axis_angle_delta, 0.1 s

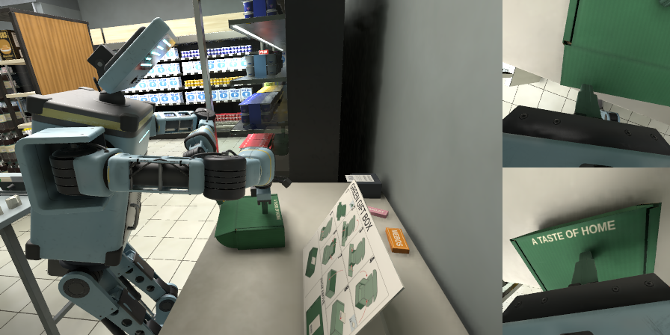R 512 -21 92, 5 20 -98, -19 -96 -21, 0. L 352 109 90, 34 -4 -94, -19 -98 -3, 0. Base. Camera 338 -903 604, 14 93 -35, 98 -18 -7

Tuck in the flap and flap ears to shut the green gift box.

right position: 0.0 -0.1 -0.6; rotation: -0.79 0.49 -0.38 0.2
left position: -1.0 -4.3 -0.6; rotation: -0.41 -0.90 -0.16 3.0
base: 0.0 0.0 0.0
